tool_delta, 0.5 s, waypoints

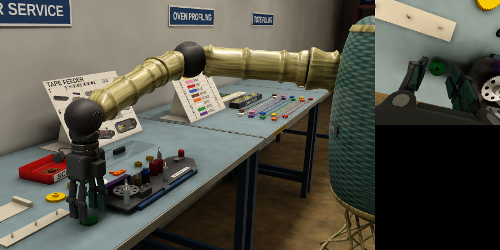R -236 448 884, 0 100 0, 49 0 87, 52. Base. Camera 488, 0 25 97, 100 -2 0

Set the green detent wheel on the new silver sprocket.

R500500520500500500500 B500500500
